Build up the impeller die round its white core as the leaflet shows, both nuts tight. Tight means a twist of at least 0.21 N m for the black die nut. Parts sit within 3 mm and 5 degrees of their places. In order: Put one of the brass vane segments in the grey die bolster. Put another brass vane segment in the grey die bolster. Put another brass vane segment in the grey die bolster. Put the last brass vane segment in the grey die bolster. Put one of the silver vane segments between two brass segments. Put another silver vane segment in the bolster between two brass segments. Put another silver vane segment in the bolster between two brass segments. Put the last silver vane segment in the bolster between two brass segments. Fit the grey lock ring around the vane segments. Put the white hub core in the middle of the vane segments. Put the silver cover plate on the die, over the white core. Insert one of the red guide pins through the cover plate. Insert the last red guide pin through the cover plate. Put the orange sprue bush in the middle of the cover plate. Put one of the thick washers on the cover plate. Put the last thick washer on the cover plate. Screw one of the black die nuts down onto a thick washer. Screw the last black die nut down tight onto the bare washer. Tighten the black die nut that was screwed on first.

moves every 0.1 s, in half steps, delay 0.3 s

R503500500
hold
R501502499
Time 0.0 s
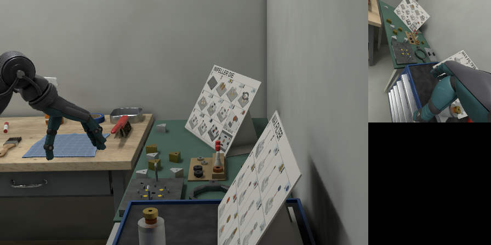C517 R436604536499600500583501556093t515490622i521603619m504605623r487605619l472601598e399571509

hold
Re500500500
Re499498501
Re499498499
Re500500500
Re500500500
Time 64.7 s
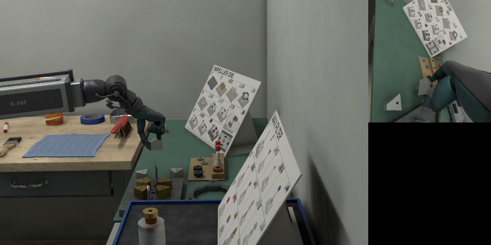C517 R472645662514598484574500567013t515522622i515567623m507532571r492528565l483531557e421597650

R503524408499432501500
R501542421497440503500
R499550450499462504500
R499546482499484504500
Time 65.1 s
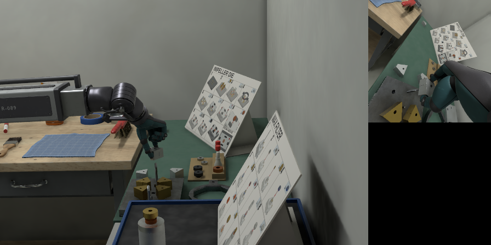C517 R473647638522597495524499597013t515522622i515567623m507532571r492528565l483531557e434598617

R499530496497494503500
hold
hold
hold
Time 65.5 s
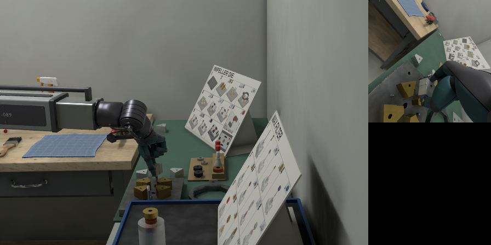C517 R472655632522598499507500600013t515522622i515567623m507532571r492528565l483531557e439604610

hold
hold
R500502503
hold
R500500503
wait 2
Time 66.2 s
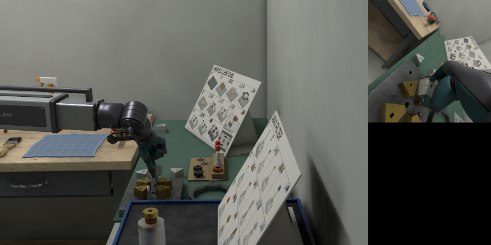C517 R472656632521598498506500600013t515522622i515567623m507532571r492528565l483531557e440605610

hold
R500502503
R501504504500502500500
R501506504
R501506504500502500500
R501506504
R500508503
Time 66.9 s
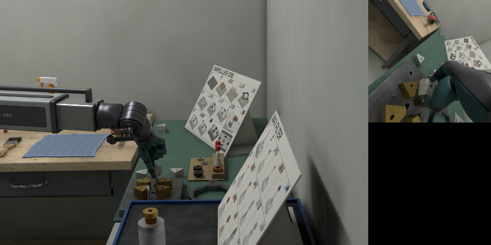C517 R472656632521598498507500600013t515522622i515567623m507532571r492528565l483531557e439606611

R501508501
R501508501
R501508501
R501508501
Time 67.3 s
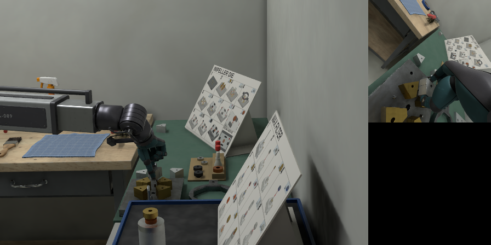C517 R472658633521598498508500600013t515522622i515567623m507532571r492528565l483531557e439607611

R501508499
R500510497
R500510497
R500510497
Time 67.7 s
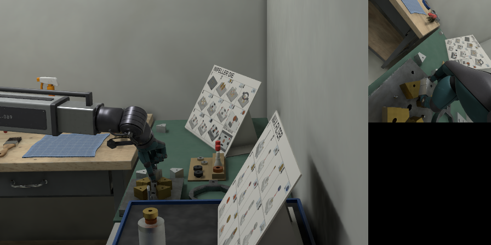C517 R472660632521598498508500600013t515522622i515567623m507532571r492528565l483531557e439608611

R501510499
R503510500
R501510501
R501510501
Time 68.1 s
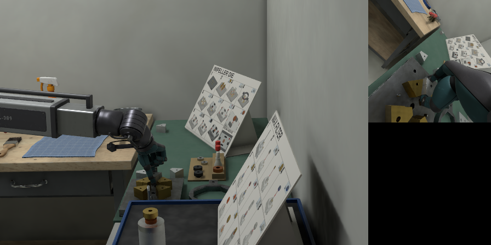C517 R472662632521598498508500600013t515522622i515567623m507532571r492528565l483531557e439610610

R501512501
R501510501
R501506501
hold
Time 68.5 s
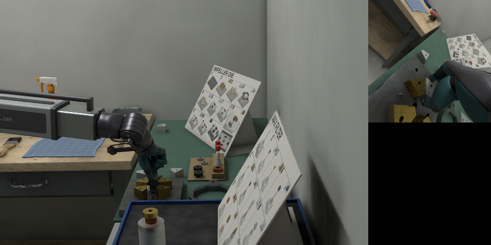C517 R472664632521598498508500600013t515522622i515567623m507532571r492528565l483531557e439612610

hold
R501500501
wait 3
Rt502513497i502489498
Rt500502500i500498500r500500499
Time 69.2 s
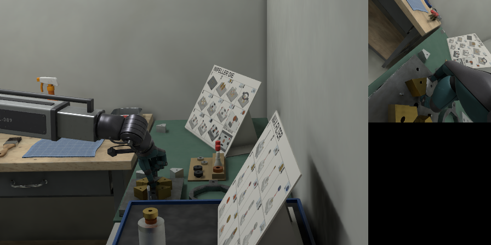C517 R472665631521598498508500600014t515521622i515569623m507532571r492528565l483531557e439613610

Rt500499500i500501500r500500501
Rr499500500
Rt500499500r500500499
Ri500501500r500500499
Rt500496500i500504500
Rt500494500i500509500m500500505r500501504l499501504
Rt500496500m500502511r500501506l500500508
Rt500500499m500503508l500500510
Rm500502505r499502506l500500506
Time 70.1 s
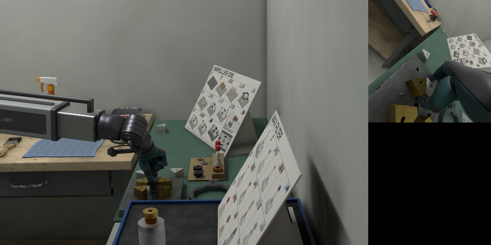C517 R472665632521598498508500600021t515517622i515574623m507532572r492528566l483531558e439613610

Rt500501500m499501503r499502505l499501504
R501494499m499501503r499501503
R500478497m500501503r500501503l500501502
R499462496m500501503l500501502
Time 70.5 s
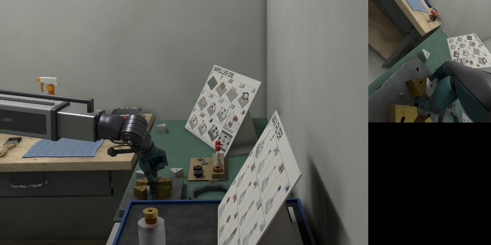C517 R472665632521598498508500600025t515516622i515579623m507534581r492530575l482532566e439613610

R500446497m500501503l501500503
R503440514m500501503
R502444548501504501500m500501502
R502456579500506503500l500500501
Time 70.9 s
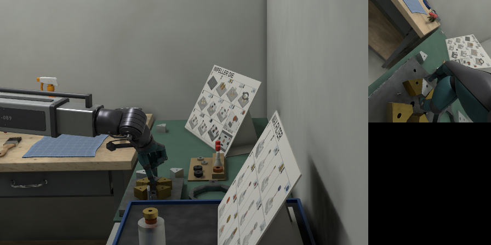C517 R471657631521598498508500600026t515516622i515579623m506535585r491531578l482533569e439606609

R502474599500506503500
R501490608501506504500
R500498609501508504500
R501500610503508503500
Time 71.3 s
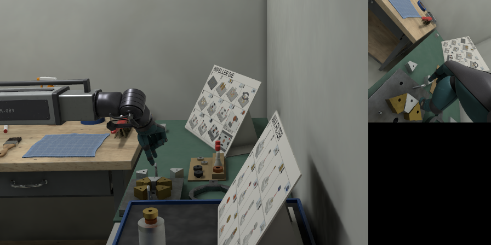C517 R472648645520598497511501599026t515516622i515579623m506536586r492531578l482532570e438598622

R501500610503508503500
R503502609503508503500
R501502610503508503500
R501502610503506503500
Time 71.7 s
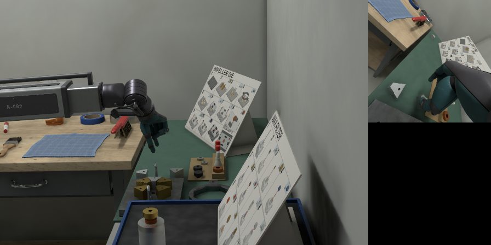C517 R471647669516599496517501599026t515516622i515579623m506536587r492531578l482532570e438597642

R501500610503506503500
R501500610504508504500
R501502608504508504500
R501502608503508503500
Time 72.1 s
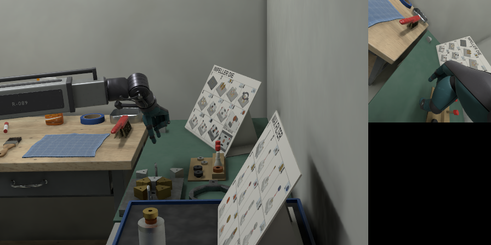C517 R471647693513599496522501597026t515516622i515579623m506536587r492531578l482532570e438597662

R501502610503508503500
R501502610503508503500
R501502608503506503500
R501504608503506503500
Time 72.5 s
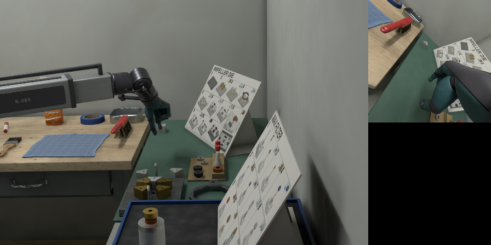C517 R471647717510599496529501596026t515516622i515579623m506536587r492531578l482532570e439597682

R503508609504508504500
R503514609504508504500
R503518606503508503500
R501522605503508503500
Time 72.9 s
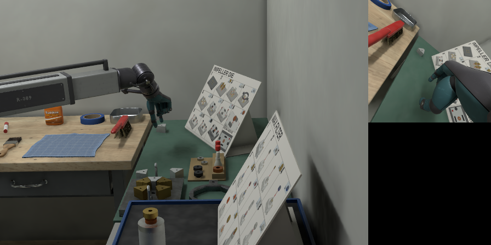C517 R471648740507600497534501594026t515516622i515579623m506536587r492531578l482532570e440598702

R501526605503506503500
R501530605503506503500
R501534602503508503500
R501534602503508503500
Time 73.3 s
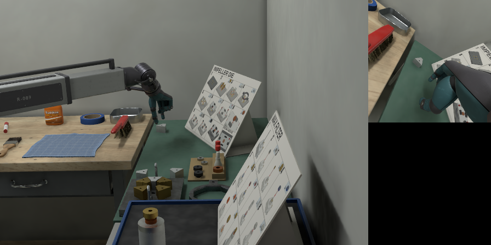C517 R471652764504600498539501592026t515516622i515579623m506536587r492531578l482532570e442602723

R502532599503506503500
R503528589503506503500
R503522567504506501500
R502514542
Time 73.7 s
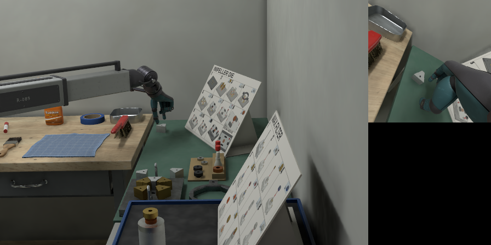C517 R470659786501600498544501590026t515516622i515579623m506536587r492531578l482532570e443608743

R501506518
hold
hold
hold
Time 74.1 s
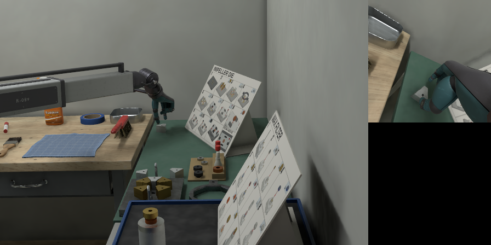C517 R470663797500600500546500589026t515516622i515579623m506536587r492531578l482532570e444611752

hold
R501500496
R503500494
hold
hold
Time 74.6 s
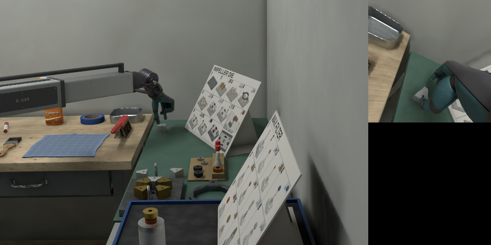C517 R470663797501600500546500589026t515516622i515579623m506536587r492531578l482532570e443611753

R504516493499502501500
R506532489
R506536492
R503530497
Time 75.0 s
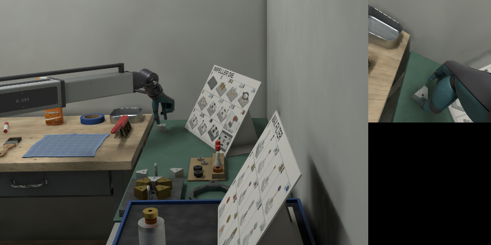C517 R471663796500600500546500589026t515516622i515579623m506536587r492531578l482532570e444612752

R501518499501502501500
hold
R501500499500500500500
hold
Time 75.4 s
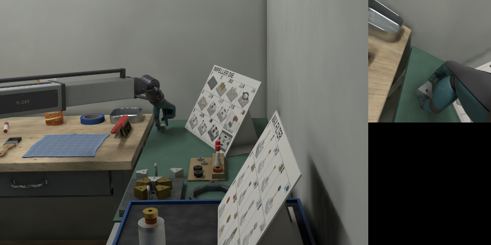C517 R471670795500600500547500588026t515516622i515579623m506536587r492531578l482532570e444618751

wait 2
Rt500503500i499497500
Rt500504500i499496500
Ri500497500
Ri500495500
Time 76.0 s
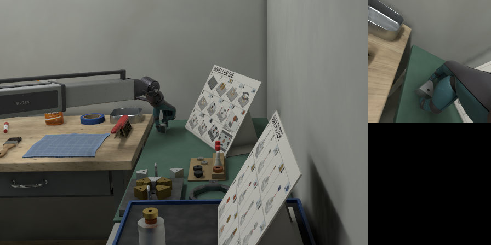C517 R471671795500600500547500588025t515517622i515578623m506536587r492531578l482532570e444618751

Rt500503500i500493500
Rt500504500i500493500
Rt500505500i501492500
Rt501504499
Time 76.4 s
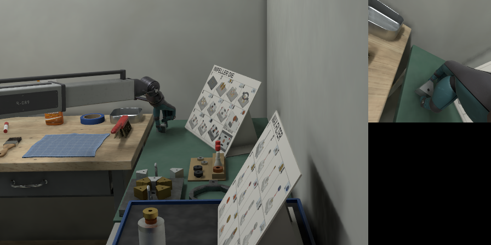C517 R471671795500600500547500588019t515520622i515572623m506536587r492531578l482532570e444618751

Rt501512497i502488498m500499497r500499497l501500498
Rt502520494i503481496m500498496r500499496l501499496
R500490494t502522493i503479495m500498496r500499496l502499496
R502474487500502500500m500498496r500499496l502499496
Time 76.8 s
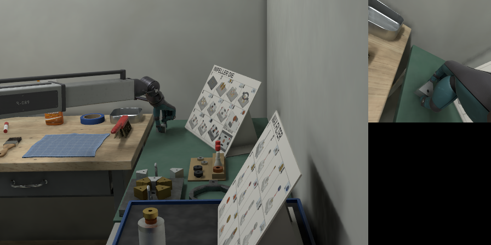C517 R471671795500600500547500588016t515521622i515568623m506536586r492531578l482532570e444618751

R502468467500506500500i502479495m500498496r500499496l502500496
R504470438500512500500m500499496r500499496l501499496
R504472415500518500500m500499496r500499496l501499496
R504474404500520500500m500499496r500499496l500500497
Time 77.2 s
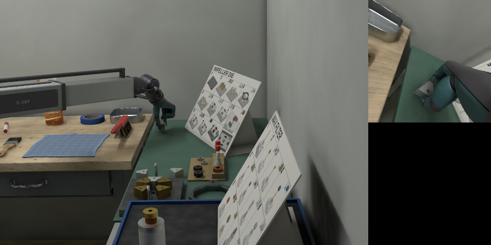C517 R471667791500600500549500587013t515522622i516568623m506533580r492530573l484531564e444614748

R503476402500520500500t502521494m500499496r500499496l500500498
R504476401500520500500m500499496r500499496l500500498
R504478404499520501500m500499496r500499496l500501498
R504478407499520501500
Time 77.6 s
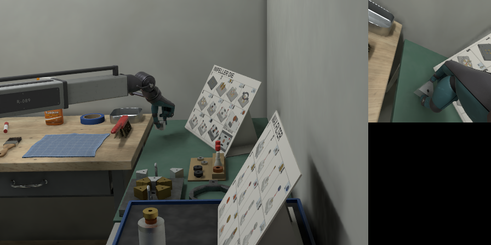C517 R472661772500600500561500579013t515522622i515568623m507532576r492529569l484530559e439609731

R504480421500516500500m500500497r500500497l500501499
R504486441500512500500
R503492463499508501500
hold
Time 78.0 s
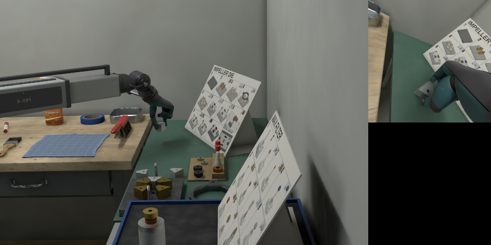C517 R472656753500600501572499570012t515522622i515567623m507531572r492528566l483531557e435605716

Rm500501499r500501498
R501500499
hold
B496499500
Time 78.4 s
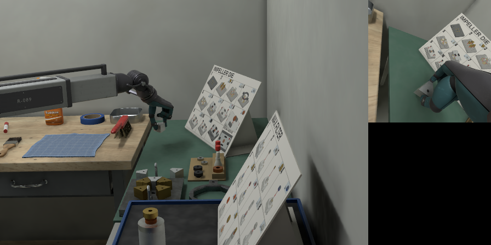C517 R472655748499600500574500567013t515522622i515567623m507532570r492528565l483531556e435604712

B484495500
B469491500
B460488500
B459488501
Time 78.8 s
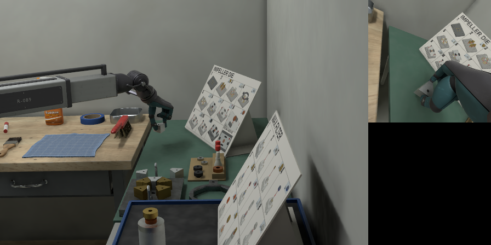C517 R472656747499600500574501567013t515522622i515567623m507533570r492529564l483531556e434604712

B466490501
B479494500
hold
hold
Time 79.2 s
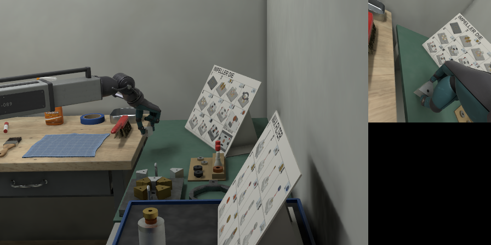C517 R458655732500600500574500567013t515522622i515567623m507533570r492529564l483531556e421604697

hold
hold
hold
hold
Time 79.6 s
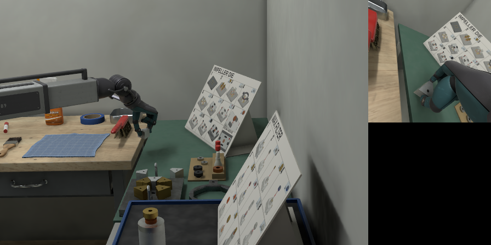C517 R458656731499600500574500567013t515522622i515567623m507533570r492529564l483531556e420604695

hold
R502490479500504500500
R502480456500510500500
R502474431500514500500
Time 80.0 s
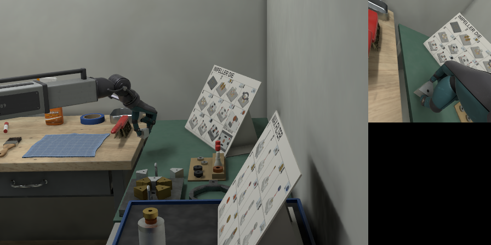C517 R458655731499600500574500567013t515522622i515567623m507533570r492529564l483531556e420604695

R504474412500518500500
R504480401500520500500
R506486397500520500500
R504492395499522501500
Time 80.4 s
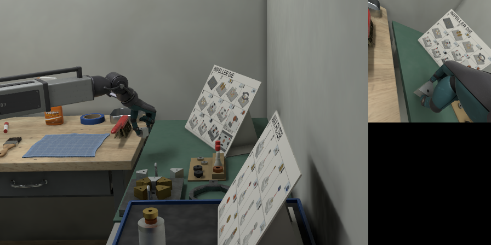C517 R458650717500600501580500560013t515522622i515567623m507533570r492529564l483531556e417600684

R504496395499522501500
R504498395499522501500
R504500395497522500500
R506500394499522499500
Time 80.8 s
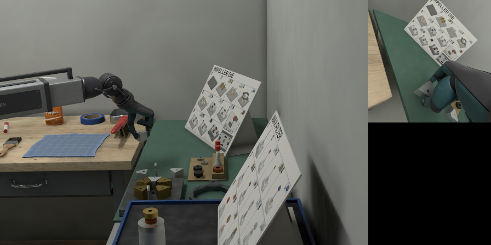C517 R459648695500600501589500546013t515522622i515567623m507533570r492529564l483531556e414599668

R506500397499522499500
R506502397499522501500
R504502395499522501500
R504500395497522500500
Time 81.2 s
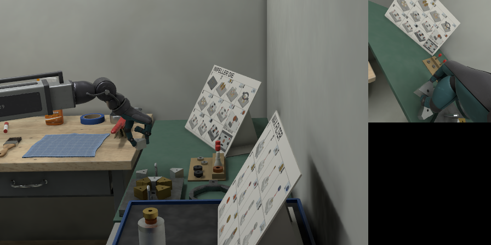C517 R459648672500600501595499531013t515522622i515567623m507533570r492529564l483531556e411599652

R504502395497522500500
R506508397499522501500
R504514398499522501500
R506520402497520500500
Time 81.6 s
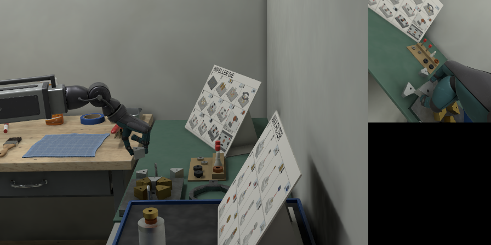C517 R460648649500600501599500515013t515522622i515567623m507533570r492529564l483531556e409599637

R506526411497518500500
R504528432497516500500
R503522455499510499500
R502512479500506500500
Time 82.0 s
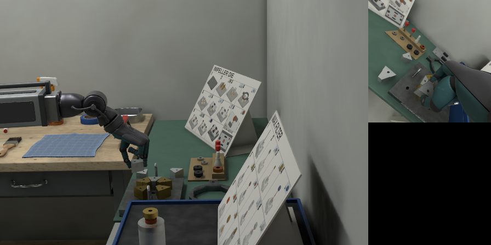C517 R461653628500600501600500500013t515522622i515567623m507533570r492529564l483531556e409602623

R502504493499502501500
hold
hold
hold
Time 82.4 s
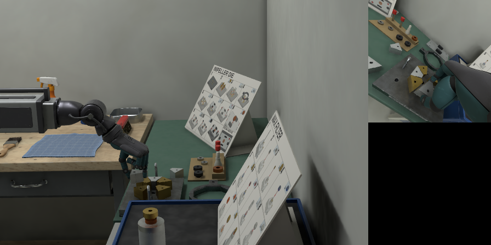C517 R461656621500600501600500494013t515522622i515567623m507533570r492529564l483531556e408604619

hold
R501500504
hold
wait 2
R501502501
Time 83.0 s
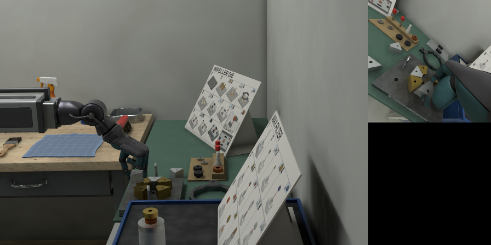C517 R461656622500600500600500495013t515522622i515567623m507533570r492529564l483531556e409604620

R503506500
R503508500
R503508497500502500500
R501508499
R503508500
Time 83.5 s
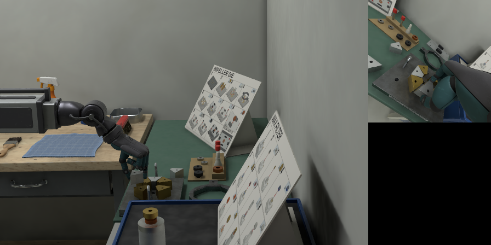C517 R461656622500600500600500495013t515522622i515567623m507533570r492529564l483531556e409605620

R501508501
R501508501
R501508501
R501508501
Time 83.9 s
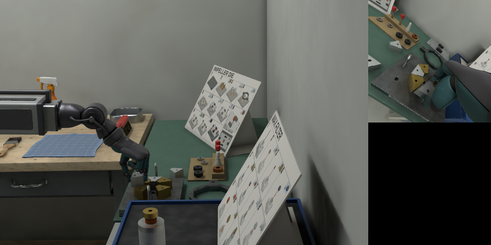C517 R461658621500600500600500494013t515522622i515567623m507533570r492529564l483531556e409606619

R503508500
R506506500
R506506500
R506506500
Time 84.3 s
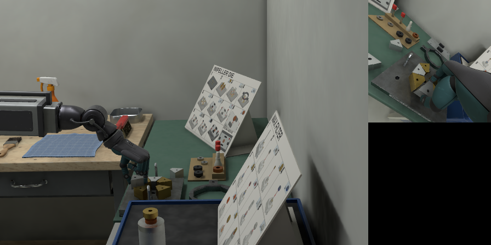C517 R461660621500600500600500494013t515522622i515567623m507533570r492529564l483531556e409608619

R506506500
R506506500
R504508501
R503510503
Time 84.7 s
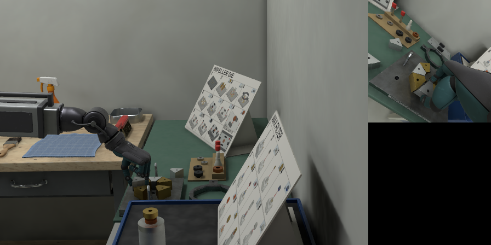C517 R462661621500600500600500494013t515522622i515567623m507533570r492529564l483531556e410609619

R501512501
R501512501
R501510501
R501510501
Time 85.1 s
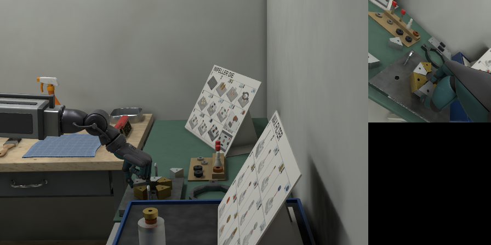C517 R463664621500600500600500494013t515522622i515567623m507533570r492529564l483531556e410611619

R501508501
R501500501
hold
hold
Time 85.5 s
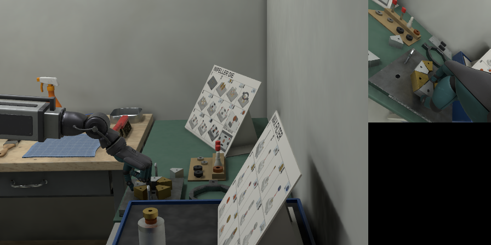C517 R463665621500600500600500494013t515522622i515568623m507533570r492529564l483531556e411612619

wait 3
Rt503519495i503481496
Rt501509498i501491499
Rt500499500i500501500r500501500
Rr500500501
R500502500i500501500r500499500
Rt501500500i500501500r500500499
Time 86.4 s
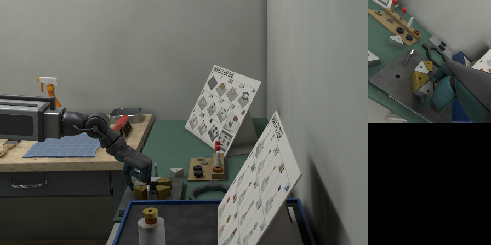C517 R463665621500600500600500494015t515520622i515569623m507533570r492529564l483531556e411612619

Rt500498500i500502500r500500499
Rt500495500i500506500m500500503r500500502l500500502
Rt500493500i500509500m500502506r499501505l500499505
Rt500496500m500502508r499501505l500499507
Rt501500500m500502511l500500506
Rt500502500i500501500r500501503l500501504
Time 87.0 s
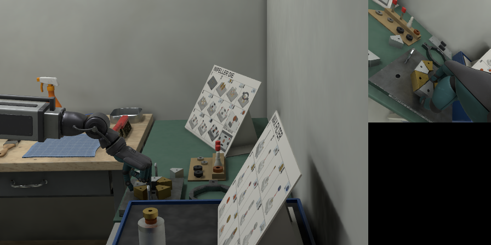C517 R462665621500600500600500494021t515517622i515574623m507533572r493529566l483531558e410612619

Rm500501503r500501503l500501503
Rm499501503r500501503
Rr499501503l500501502
Rr499501503l500501502
